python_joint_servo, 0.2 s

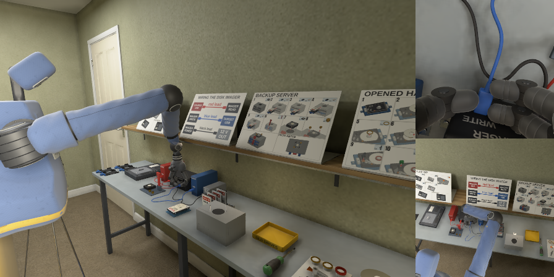R joints 107 0 -124 87 -56 15 61, 789 146 39, 6 2 -100, -45 89 -1, 10, tips 0 -18 159, 15 15 159, -15 14 161. Torso joints 621. Base. Camera 243 -1241 621, 47 86 -18, 88 -48 -3
arm.servo_j([1.860, 0.006, -2.168, 1.523, -0.970, 0.257, 1.063])
arm.gripper.move(0.010)
arm.move_thumb(0.000, -0.018, 0.159)
arm.move_index(0.015, 0.015, 0.159)
arm.move_middle(-0.015, 0.014, 0.161)
torso.move(0.621)
base.move(0.000, 0.000, 0.000)

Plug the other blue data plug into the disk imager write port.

arm.servo_j([1.864, 0.006, -2.166, 1.523, -0.972, 0.260, 1.063])
arm.gripper.move(0.018)
arm.move_thumb(0.000, -0.020, 0.159)
arm.move_index(0.015, 0.020, 0.160)
arm.move_middle(-0.015, 0.019, 0.160)
